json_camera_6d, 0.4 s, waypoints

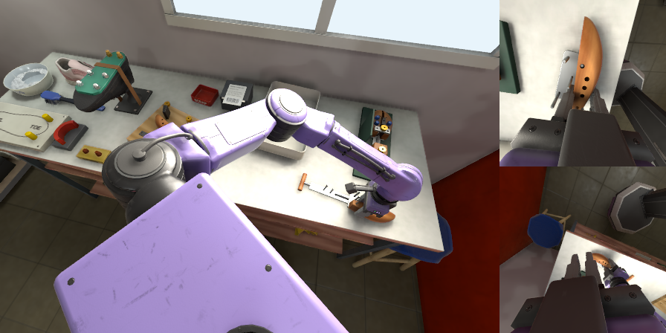R 535 156 402, 0 48 88, -94 31 -17, 14. L 367 137 687, 0 48 88, -36 82 -45, 33. Base. Head 48 61. Camera 698, 0 -48 -88
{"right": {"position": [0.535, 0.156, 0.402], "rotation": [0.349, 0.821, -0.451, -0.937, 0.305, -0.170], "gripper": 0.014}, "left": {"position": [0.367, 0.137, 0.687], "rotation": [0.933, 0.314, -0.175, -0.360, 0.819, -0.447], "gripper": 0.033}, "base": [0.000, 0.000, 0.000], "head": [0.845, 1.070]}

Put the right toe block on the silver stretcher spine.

{"right": {"position": [0.537, 0.156, 0.415], "rotation": [0.131, 0.821, -0.556, -0.989, 0.071, -0.128], "gripper": 0.014}, "left": {"position": [0.367, 0.127, 0.667], "rotation": [0.933, 0.314, -0.174, -0.359, 0.819, -0.447], "gripper": 0.048}, "base": [0.000, 0.000, 0.000], "head": [0.843, 1.069]}
